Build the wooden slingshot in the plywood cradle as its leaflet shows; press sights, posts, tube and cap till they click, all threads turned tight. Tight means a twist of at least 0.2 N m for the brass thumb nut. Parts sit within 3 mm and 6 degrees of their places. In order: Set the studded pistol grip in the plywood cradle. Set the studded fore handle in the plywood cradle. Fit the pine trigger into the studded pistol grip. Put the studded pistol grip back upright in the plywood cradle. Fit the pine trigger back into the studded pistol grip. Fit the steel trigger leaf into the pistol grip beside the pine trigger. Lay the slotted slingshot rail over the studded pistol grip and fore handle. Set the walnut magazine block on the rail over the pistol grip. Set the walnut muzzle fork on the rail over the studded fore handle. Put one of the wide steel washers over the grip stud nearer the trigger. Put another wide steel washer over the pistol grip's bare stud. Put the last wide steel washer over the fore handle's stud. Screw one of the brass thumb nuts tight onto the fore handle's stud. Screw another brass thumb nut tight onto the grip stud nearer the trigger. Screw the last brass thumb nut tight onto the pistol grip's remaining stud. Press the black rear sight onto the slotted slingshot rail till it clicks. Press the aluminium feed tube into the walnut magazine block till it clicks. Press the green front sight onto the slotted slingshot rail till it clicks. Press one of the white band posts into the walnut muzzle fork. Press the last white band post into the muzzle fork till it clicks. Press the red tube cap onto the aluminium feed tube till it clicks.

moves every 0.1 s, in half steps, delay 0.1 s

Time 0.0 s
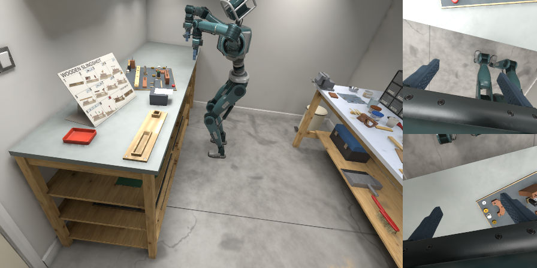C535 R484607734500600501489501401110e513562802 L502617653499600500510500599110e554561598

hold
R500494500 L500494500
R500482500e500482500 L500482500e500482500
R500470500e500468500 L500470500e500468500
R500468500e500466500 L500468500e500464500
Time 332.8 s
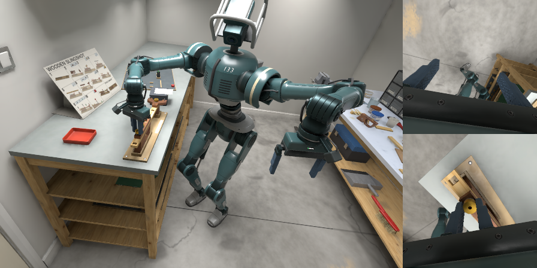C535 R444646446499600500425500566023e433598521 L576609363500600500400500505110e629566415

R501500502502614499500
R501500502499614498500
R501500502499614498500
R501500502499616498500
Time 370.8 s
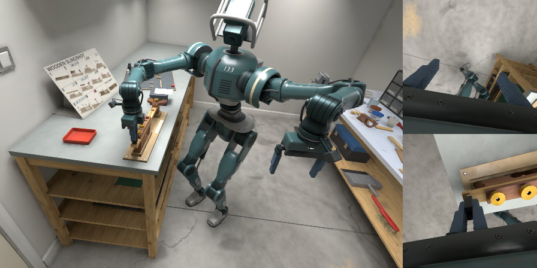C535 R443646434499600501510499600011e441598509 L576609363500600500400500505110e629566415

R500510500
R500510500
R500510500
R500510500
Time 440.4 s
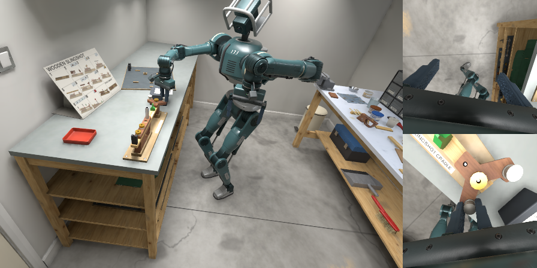C535 R462648531499600499418500558020e474600605 L552609434500600500407500536110e618565467

hold
hold
hold
R500488500
R499474503502502499507
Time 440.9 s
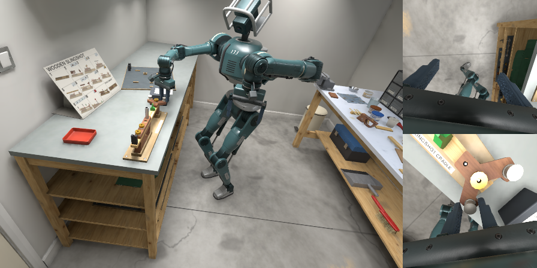C535 R462648531499600500418500558031e474599605 L552609434500600500407500536110e618565467

R500458512
R500452528500500500500
R501468556
R501490583
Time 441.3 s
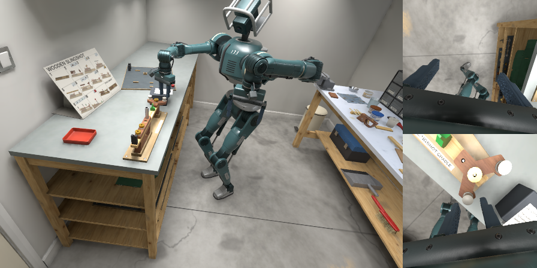C535 R462639535499600500419500558038e471596611 L552609434500600500407500536110e618565467

R502506601
R502512608
R503516610
R503516610
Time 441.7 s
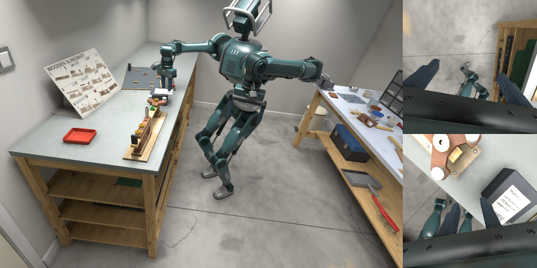C535 R463640556499600499419500558038e466599633 L552609434500600500407500536110e618565467

R503516610
R503514610
R503514610
R503516610
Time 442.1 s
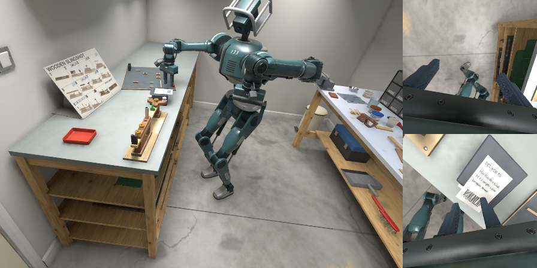C535 R463643579499600499419500558038e468602657 L552609434500600500407500536110e618565467

R505520609
R504526607
R502532604
R502540601
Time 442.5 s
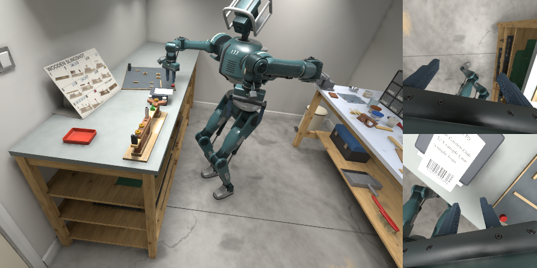C535 R464648602500600499419500558038e477602679 L552609434500600500407500536110e618565467

R503546598
R502550597
R501550591
R503548582
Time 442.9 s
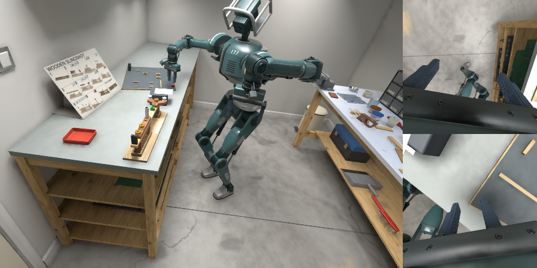C535 R464658623500600500419500558038e491600696 L552609434500600500407500536110e618565467

R501536564
R501524544
R499512522
hold
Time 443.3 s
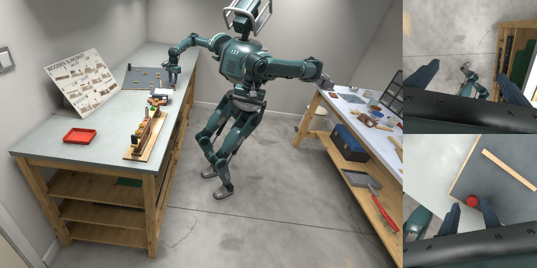C535 R465665636500600500419500558038e498598702 L552609434500600500407500536110e618565467

hold
hold
hold
R499512498
R501524497501500502500
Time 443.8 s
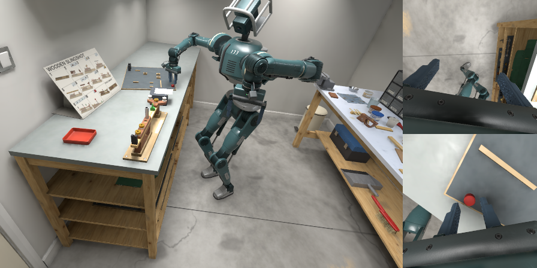C535 R464666636500600500419500558038e498598702 L552609434500600500407500536110e618565467

R501530497
R500528500
R501518502
hold
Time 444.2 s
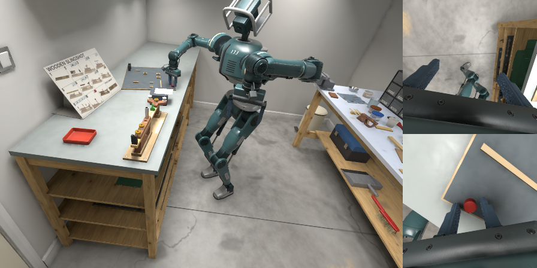C535 R464671635500600500419500558038e497600701 L552609434500600500407500536110e618565467

R500500500
R500500500500500500474
hold
hold
